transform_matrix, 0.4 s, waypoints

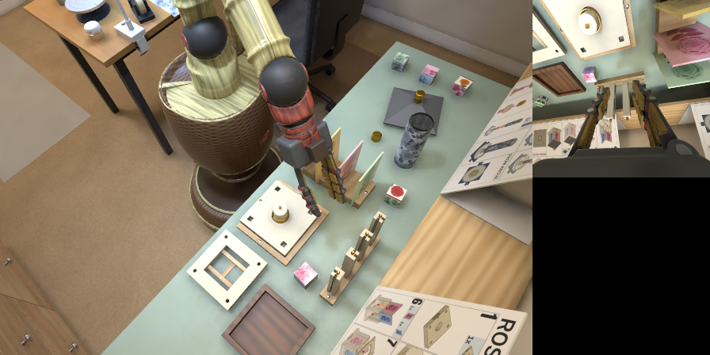R 580 -262 167, 44 -16 -89, 32 95 -1, 46. Camera 723 -582 848, -35 38 -86, 82 57 -9
matrix: -0.842 0.317 0.437 0.580 0.276 0.948 -0.157 -0.262 -0.464 -0.012 -0.886 0.167; gripper: 0.046

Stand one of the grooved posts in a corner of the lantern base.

matrix: -0.878 0.100 0.467 0.690 0.087 0.995 -0.049 -0.235 -0.470 -0.003 -0.883 0.199
